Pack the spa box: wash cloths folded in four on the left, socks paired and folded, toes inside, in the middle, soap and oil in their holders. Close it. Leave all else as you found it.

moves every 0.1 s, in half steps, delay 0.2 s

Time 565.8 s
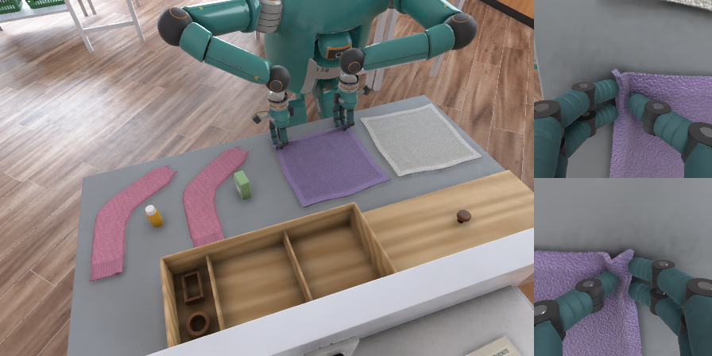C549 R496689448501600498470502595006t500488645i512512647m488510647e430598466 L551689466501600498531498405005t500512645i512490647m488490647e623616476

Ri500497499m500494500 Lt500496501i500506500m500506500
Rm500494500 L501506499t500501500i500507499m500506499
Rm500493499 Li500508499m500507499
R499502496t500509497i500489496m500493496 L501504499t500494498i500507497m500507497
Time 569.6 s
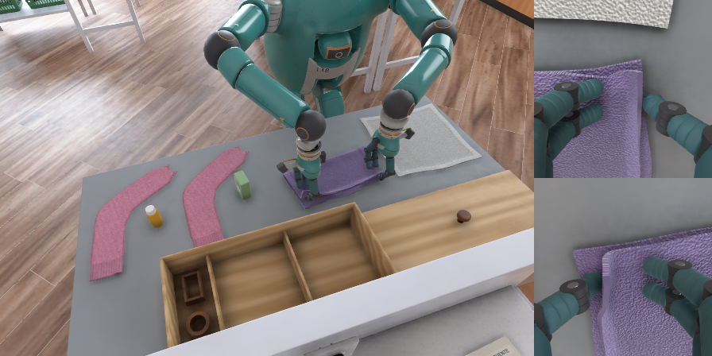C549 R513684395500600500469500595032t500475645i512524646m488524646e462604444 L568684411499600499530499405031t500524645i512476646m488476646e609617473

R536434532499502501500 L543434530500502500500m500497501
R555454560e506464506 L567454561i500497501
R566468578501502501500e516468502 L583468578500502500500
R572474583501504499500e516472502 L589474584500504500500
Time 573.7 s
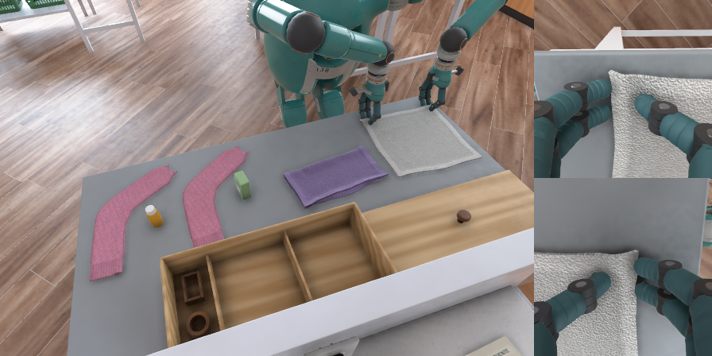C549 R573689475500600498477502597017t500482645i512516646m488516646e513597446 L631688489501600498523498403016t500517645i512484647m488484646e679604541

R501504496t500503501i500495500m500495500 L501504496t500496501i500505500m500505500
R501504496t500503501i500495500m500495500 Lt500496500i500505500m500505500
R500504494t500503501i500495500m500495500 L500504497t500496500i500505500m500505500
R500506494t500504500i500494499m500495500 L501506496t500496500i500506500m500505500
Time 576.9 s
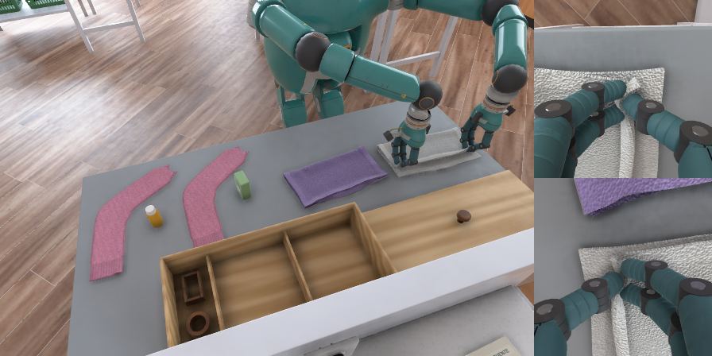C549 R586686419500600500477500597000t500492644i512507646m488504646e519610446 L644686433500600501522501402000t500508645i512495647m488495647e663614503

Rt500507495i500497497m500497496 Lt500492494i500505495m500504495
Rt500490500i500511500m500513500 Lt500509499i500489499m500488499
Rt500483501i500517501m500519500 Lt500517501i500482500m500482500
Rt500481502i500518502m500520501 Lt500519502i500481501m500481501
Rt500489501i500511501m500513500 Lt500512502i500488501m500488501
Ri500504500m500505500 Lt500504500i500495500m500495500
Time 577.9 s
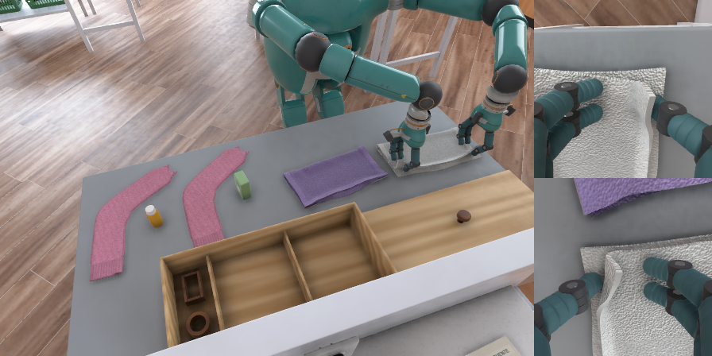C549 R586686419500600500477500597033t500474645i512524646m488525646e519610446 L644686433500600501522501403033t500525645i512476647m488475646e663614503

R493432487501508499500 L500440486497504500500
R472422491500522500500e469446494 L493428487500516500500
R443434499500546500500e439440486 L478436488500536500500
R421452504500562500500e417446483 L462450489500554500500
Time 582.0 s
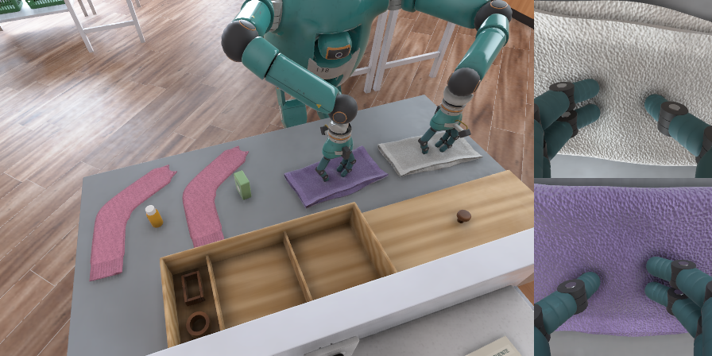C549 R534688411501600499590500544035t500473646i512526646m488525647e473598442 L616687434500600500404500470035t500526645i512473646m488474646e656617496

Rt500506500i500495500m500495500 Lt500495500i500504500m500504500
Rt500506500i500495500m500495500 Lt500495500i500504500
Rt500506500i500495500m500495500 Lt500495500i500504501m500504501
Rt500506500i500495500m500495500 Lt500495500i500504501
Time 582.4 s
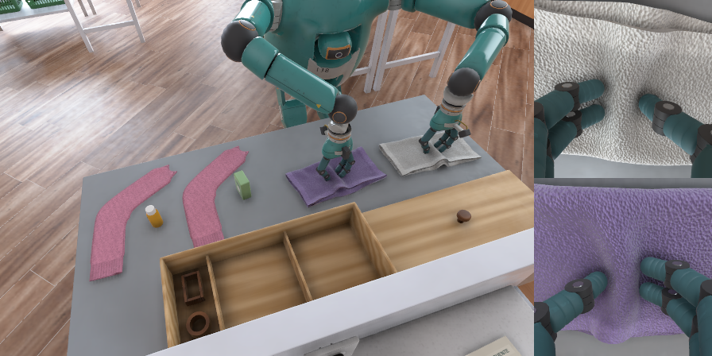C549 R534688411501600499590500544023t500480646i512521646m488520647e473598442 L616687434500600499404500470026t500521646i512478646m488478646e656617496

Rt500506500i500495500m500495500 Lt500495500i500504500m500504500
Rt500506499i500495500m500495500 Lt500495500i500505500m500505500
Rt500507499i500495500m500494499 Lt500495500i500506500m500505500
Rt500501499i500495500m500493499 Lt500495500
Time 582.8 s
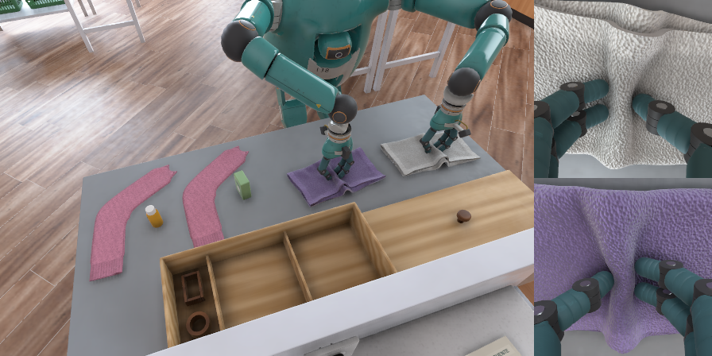C549 R534688411501600499590500544015t500485646i512517647m488517647e473598442 L616687434500600499404500470017t500515646i512481647m488482646e656617496

Ri500494499 Lt500495500i500505500m500505500
Ri500493499m500498499 Lt500494500i500506500m500505500
Lt500496500m500505500
Ri500494500 Lt500499500i500506500m500506500
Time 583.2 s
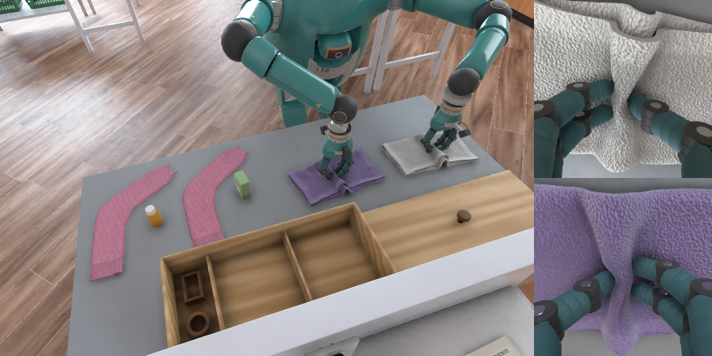C549 R534688411501600499590500544013t500485646i512515647m488514647e473598442 L616687434500600499404500470010t500512646i512485647m488485647e656617496

Rt500504499i500497499m500496499 Lt500500499i500502499m500506499
Rt500508497i500494497m500493498 Lm500507499
Rt500512496i500491496m500490497 L500508500t500497499i500503499m500502499
Rt500511496 Lt500493497i500506498m500505498
Lt500489496i500509497m500508497
Ri500492497m500492497 Lt500486494i500511496m500510496
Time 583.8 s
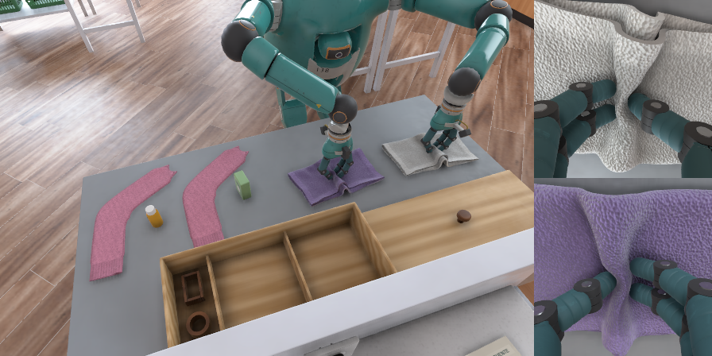C549 R534688411501600499590500544008t500487645i512513647m488512646e473598442 L616687434500600499404500470008t500512646i512486647m488488647e656617496

hold
hold
R499496501 L500498500t500488495
R499478501 L500478500
R500450500 L500448500
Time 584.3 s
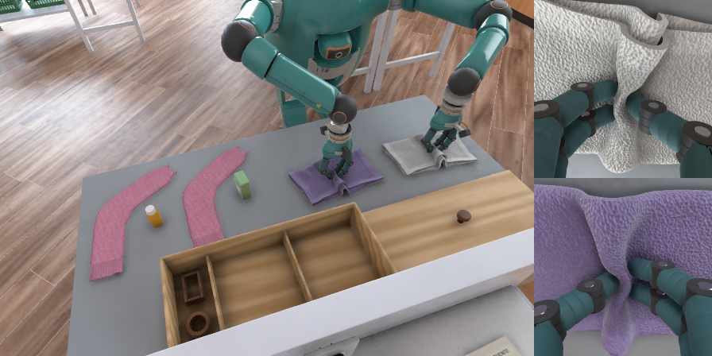C549 R534688411501600499590500544006t500489644i512512646m488511646e473598442 L616687434500600500404500470005t500510645i512488647m488488647e656617496

R500422500 L501418499
R500406500e488454514 L501404501
R500402500e493450515 L501400501
R499402499e494456517 L500400497e497468503
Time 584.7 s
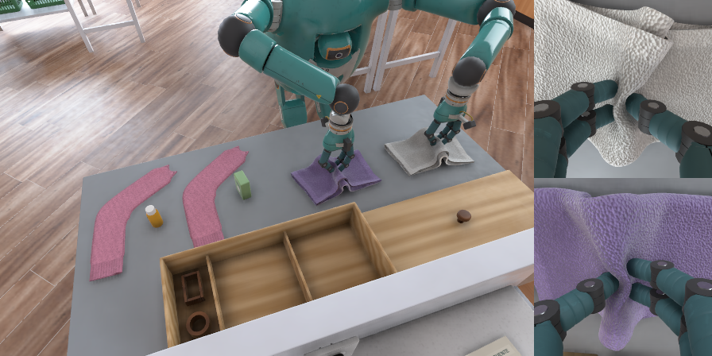C549 R534678411501600499590500544005t500489644i512511646m488511646e471594444 L616677434500600500404500470005t500510645i512488647m488488647e657612496

R497402497e495460515 L496400493e489452497
R489408488501502501500e498468513 L486414483503498500500
R478400471500506500500e495466515 L470414457500494500500
R465414458501510501500e497478511 L461446448503494500500
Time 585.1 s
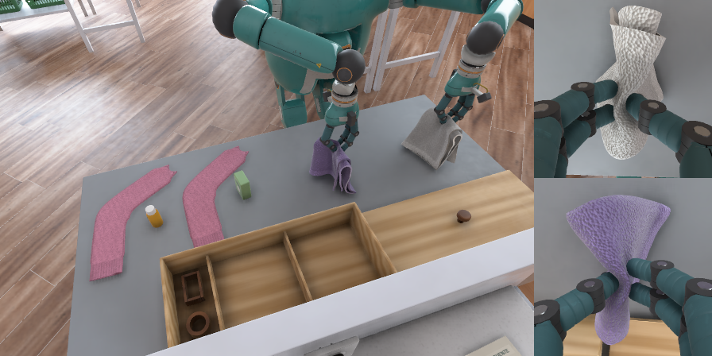C549 R534654411500600500590500544005t500489644i512511646m488511646e469582448 L616652433500600499405499470005t500510645i512488647m488488647e654599495

R457424447501512501500e504486504 L465468453501494499500
R460438450501510501500e508488503 L477484467500496500500
R471458461501508501500 L490496487
R483474477
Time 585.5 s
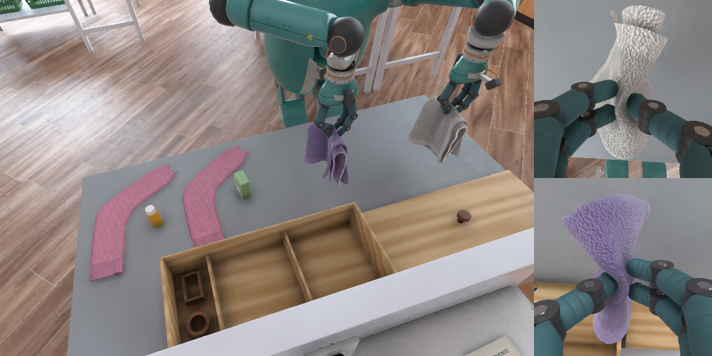C549 R526635401500600500593500537005t500489644i512511646m488511646e469578450 L609641423500600501406500466005t500510645i512488647m488488647e642596487

R492490491499502501500
hold
hold
hold
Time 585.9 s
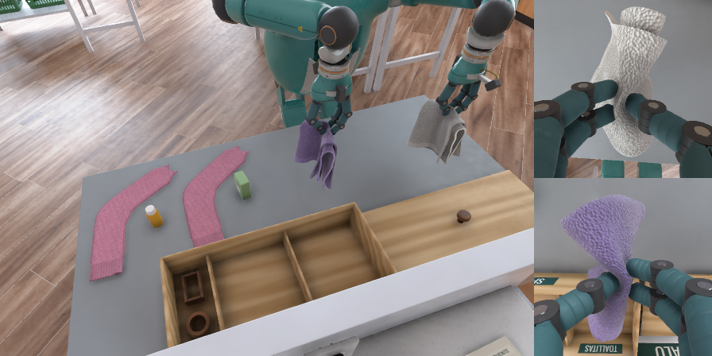C549 R523630397500600500594500535005t500489644i512511646m488511646e470577450 L608641422499600501406500466005t500510645i512488647m488488647e642595487

hold
hold
hold
hold
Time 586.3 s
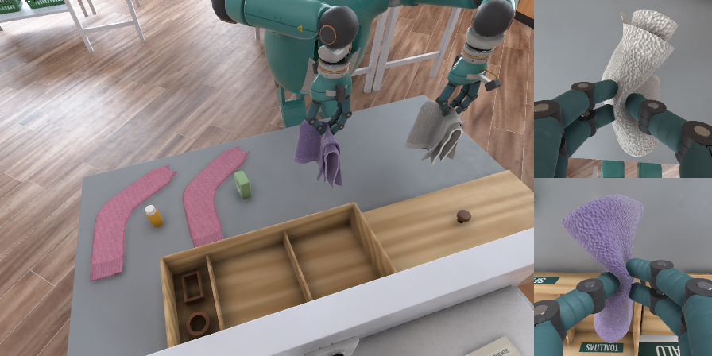C549 R522631397499600500594500534005t500489644i512511646m488511646e470577450 L608641422499600500406500466005t500510645i512488647m488488647e642595487

hold
B502497500
B506493500
B510488500
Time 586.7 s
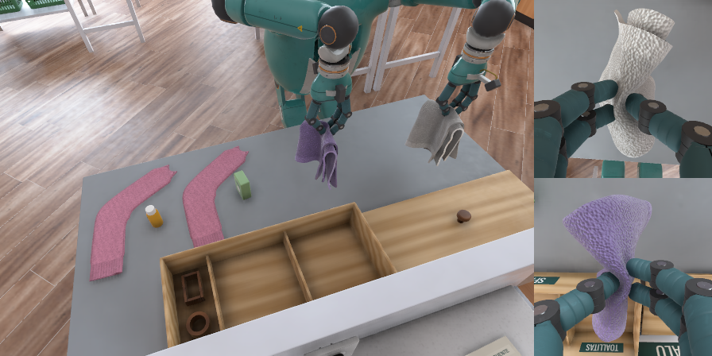C549 R522631397499600500594501534005t500489644i512511646m488511646e470577450 L608641422499600500406500466005t500510645i512488647m488488647e642595487

B514484500
B518480500
B522476500
B525472500
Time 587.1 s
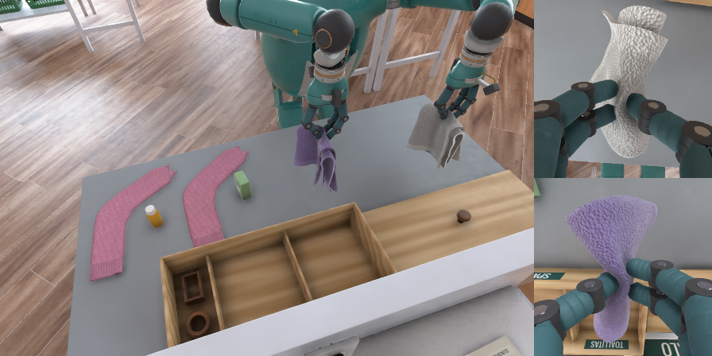C549 R518631391499600500594501534005t500489644i512511646m488511646e465577442 L604641416499600500406499466005t500510645i512488647m488488647e637595479

B527469500
B529467500
B531465500
B532463500
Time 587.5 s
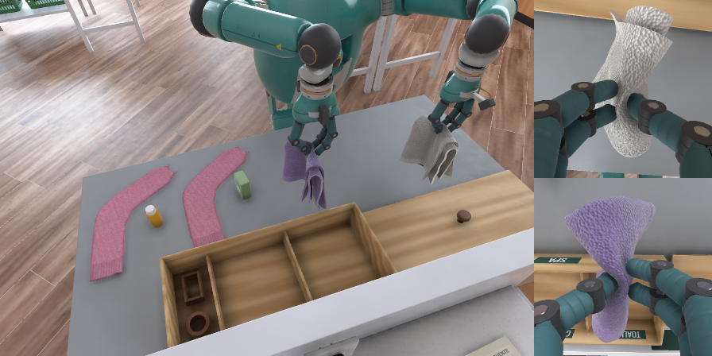C549 R509631376499600500594501534005t500489644i512511646m488511646e456577427 L595641402499600500406500466005t500510645i512488647m488488647e628595464

B532463500
L499500499 B532463500
B532463500
B531465500
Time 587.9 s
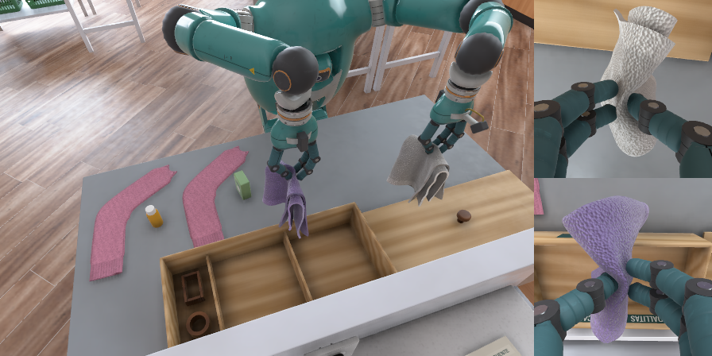C549 R498631358499600500594500534005t500489644i512511646m488511646e444577409 L583641384499600501406500466005t500510645i512488647m488488647e616595446

B530467500
B527469500
B525472500
B522475500
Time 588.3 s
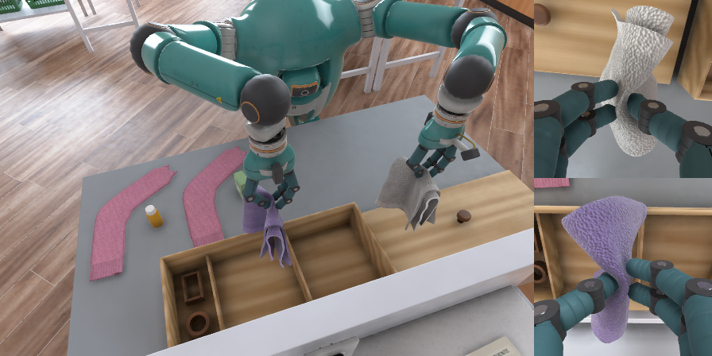C549 R487631341499600500594500534005t500489644i512511646m488511646e434577393 L573641366499600501406500466005t500510645i512488647m488488647e605595430

B518479500
B514483500
B511488500
B507492500
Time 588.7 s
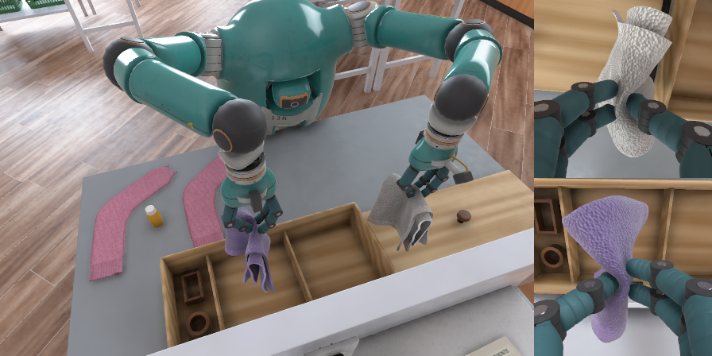C549 R480631329500600500594500534005t500489644i512511646m488511646e427577382 L565641354499600501406500466005t500510645i512488647m488488647e598595419

hold
hold
hold
hold
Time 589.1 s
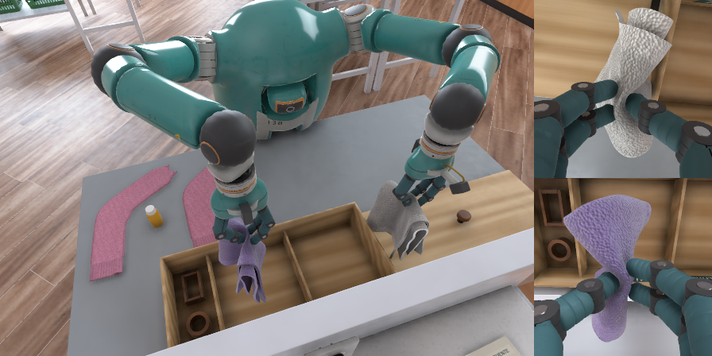C549 R478631326500600500594500534005t500489644i512511646m488511646e426577380 L563641351499600501406500466005t500510645i512488647m488488647e597595417

hold
hold
hold
hold
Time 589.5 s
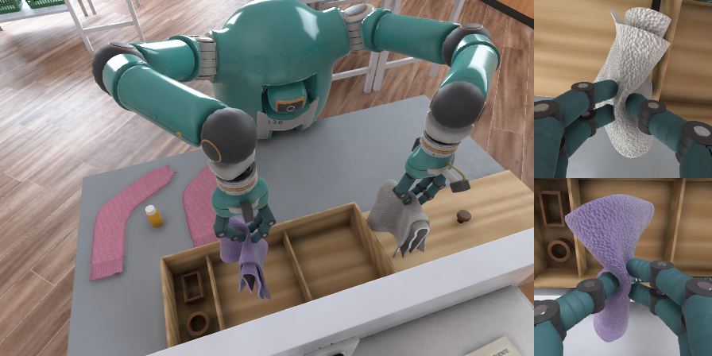C549 R478631327499600500594500534005t500489644i512511646m488511646e426577380 L563641352499600501406500466005t500510645i512488647m488488647e597596417

hold
hold
hold
hold
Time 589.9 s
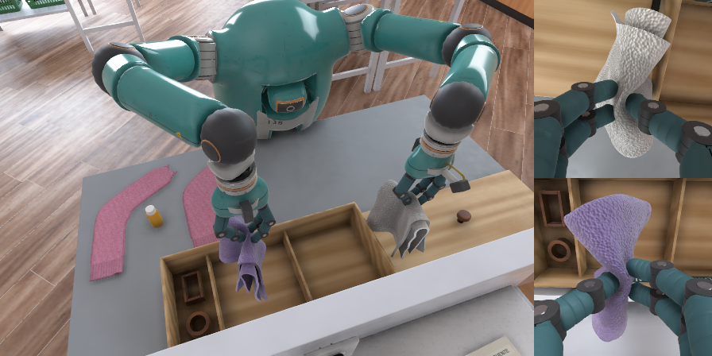C549 R478631327499600500594500534005t500489644i512511646m488511646e426577380 L563641352499600500406500466005t500510645i512488647m488488647e597595417

hold
hold
hold
hold
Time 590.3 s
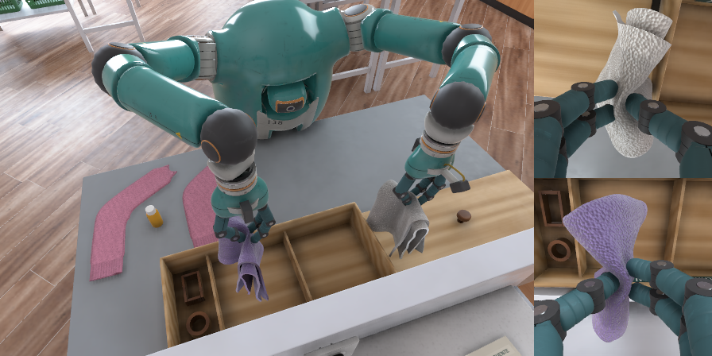C549 R478631327499600500594500534005t500489644i512511646m488511646e426577380 L563641352499600500406500466005t500510645i512488647m488488647e597595417

hold
hold
hold
hold
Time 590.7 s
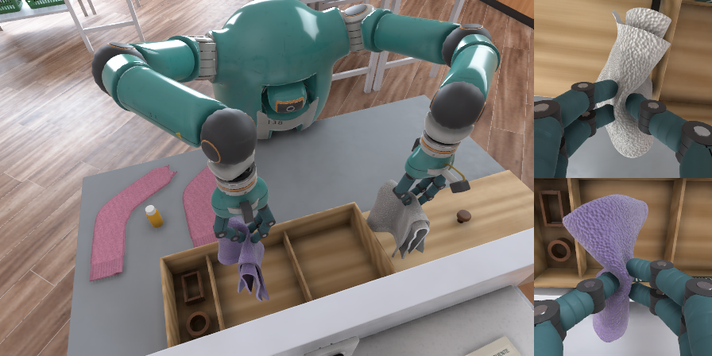C549 R478631327499600500594500534005t500489644i512511646m488511646e426577380 L563641352499600500406500466005t500510645i512488647m488488647e597595417

hold
hold
hold
hold
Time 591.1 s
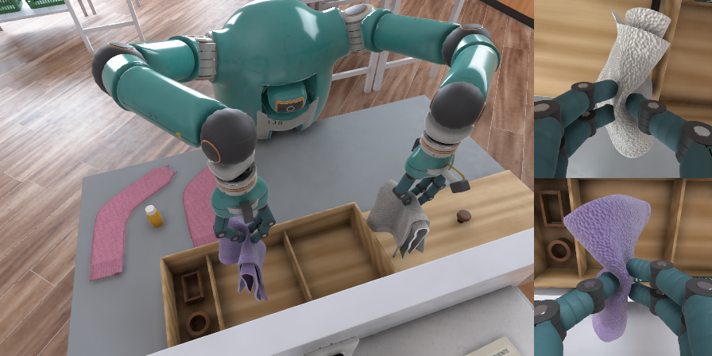C549 R478631327499600500594500534005t500489644i512511646m488511646e426577380 L563641352499600500406500466005t500510645i512488647m488488647e597595417

hold
hold
hold
hold
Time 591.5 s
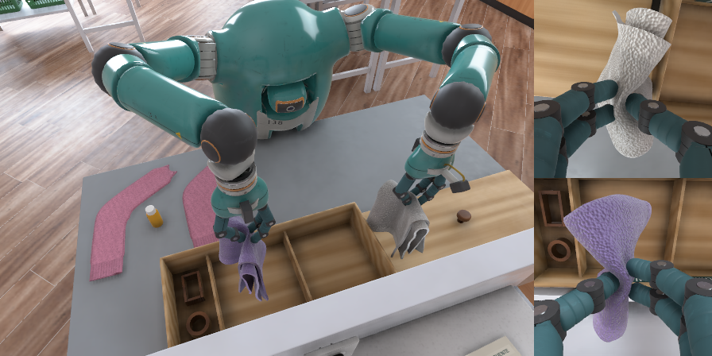C549 R478631327499600500594500534005t500489644i512511646m488511646e426577380 L563641352499600500406500466005t500510645i512488647m488488647e597595417

hold
hold
hold
hold
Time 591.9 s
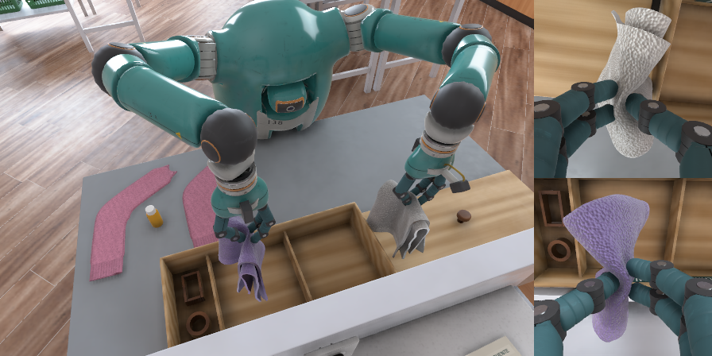C549 R478631327499600500594500534005t500489644i512511646m488511646e426577380 L563641352499600500406500466005t500510645i512488647m488488647e597595417

L480510494
L456520489
L434532483
L421540479
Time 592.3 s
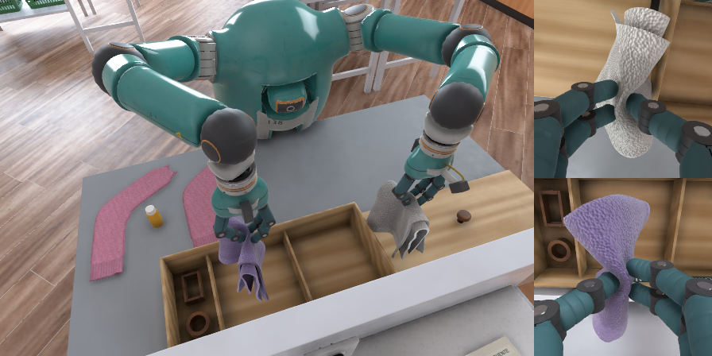C549 R478631327499600500594501534005t500489644i512511646m488511646e426577380 L560643351499600501406499466005t500510645i512488647m488488647e594597415

L416548479497500503500
L418554479496500507500
L428562480496500513500
L434570483495500518500
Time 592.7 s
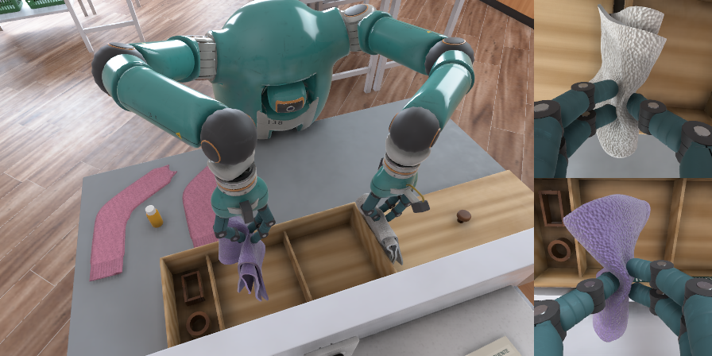C549 R478631327499600500594501534005t500489644i512511646m488511646e426577380 L543652346498600500406498466005t500510645i512488647m488488647e583602409

L439570483494500520500
L444566485493500521500
L449558485494500520500
L452552485494500517500
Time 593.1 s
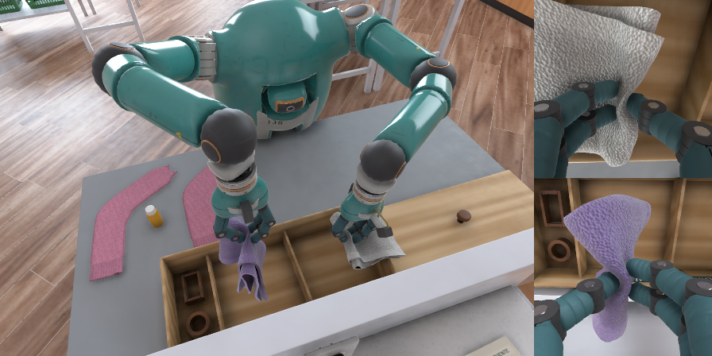C549 R478631327499600500594501534005t500489644i512511646m488511646e426577380 L529667342486599496407485466005t500510646i512488647m488489647e579612406

L456544486494498514500
L458540488496498513500
L462536489497500511500
L469530491497500508500
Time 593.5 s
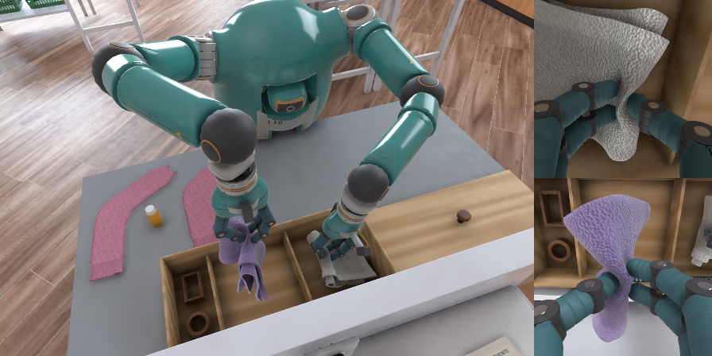C549 R478631327499600500594501534005t500489644i512511646m488511646e426577380 L519678339474596492410473467005t500511646i512489646m488489646e575620405

L482516495
L493504498500500503500
hold
hold
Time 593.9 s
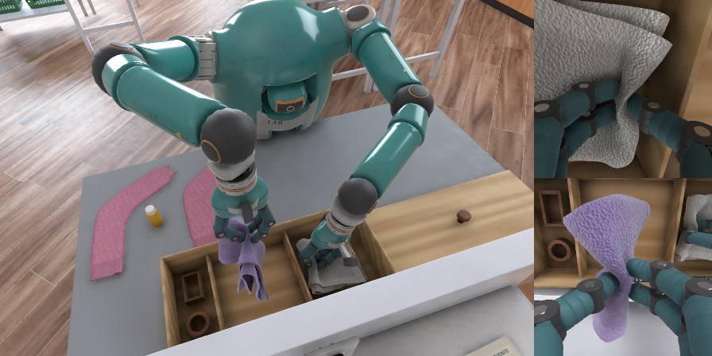C549 R478631327499600500594501534005t500489644i512511646m488511646e426577380 L513683338469595491411468467004t500511646i512489646m488489646e572623405

L500500500
L503496500t500493496i500504498m500504498
L503488500499500499500t500504499i500496500m500495500
L504476501500500497500t500511499i500490500m500490500
L506450503500500494500t500511500i500489501m500489501
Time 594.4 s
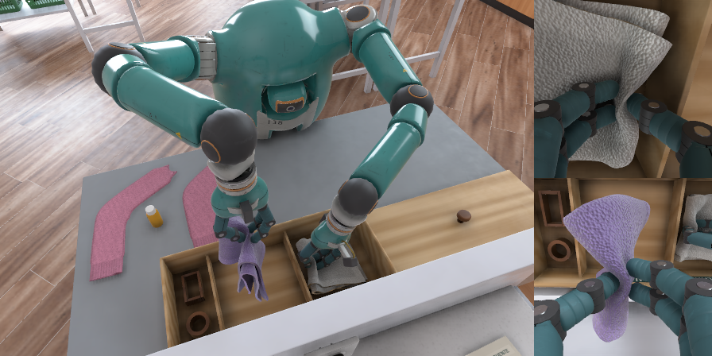C549 R478631327499600500594500534005t500489644i512511646m488511646e426577380 L513682338469595491411468467005t500511646i512489646m488489646e572623405

L507424504502502490500t500510500
L514408514503504489500t500504500i500497500m500496500
R501502501 L522410532502510487500t500501500m500499500
R515514505 L534436564500520486500t500499500
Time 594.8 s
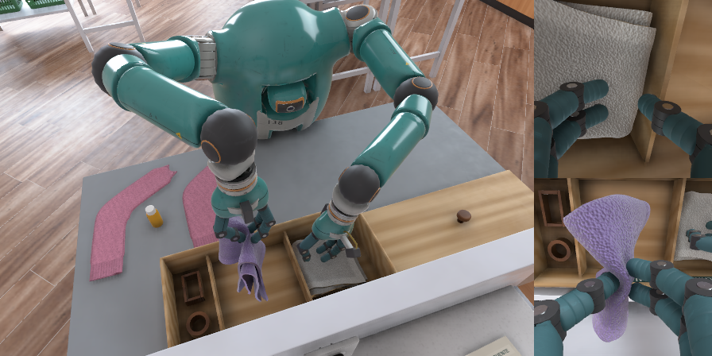C549 R478631327499600500594500534005t500489644i512511646m488511646e426577380 L515669339474596492409473468028t500523645i512478647m488479647e573613405

R531530509 L545466596497530486500
R548548515 L552484611497536486500
R560558519 L550490615499538487500
R568564521 L549492617500538489500
